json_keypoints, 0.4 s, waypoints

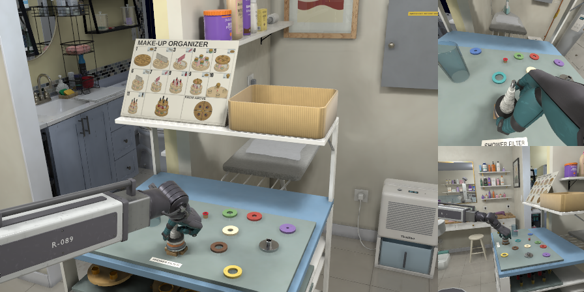R 671 -61 73, 2 46 -89, 94 -32 -14, 38, tips 16 7 122, 15 86 123, 6 34 82, -8 30 73, -17 31 64. Base. Camera -277 -718 775, 83 44 -35, 46 -89 -4
{"arm": {"points": [668.4, -116.2, 179.1, 644.0, -51.5, 76.9, 698.3, -69.8, 68.7], "thumb": [16.0, 7.2, 122.0], "index": [15.3, 85.9, 122.7], "middle": [6.2, 34.4, 82.4], "ring": [-8.2, 30.3, 73.5], "little": [-17.4, 31.1, 64.3]}, "base": [0.0, 0.0, 0.000]}

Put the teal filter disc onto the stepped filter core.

{"arm": {"points": [672.0, -144.9, 190.6, 648.1, -81.3, 87.7, 701.9, -98.4, 80.4], "thumb": [15.5, 8.6, 122.0], "index": [15.2, 86.2, 123.1], "middle": [6.2, 35.4, 85.4], "ring": [-9.0, 31.1, 77.3], "little": [-18.1, 32.6, 70.0]}}
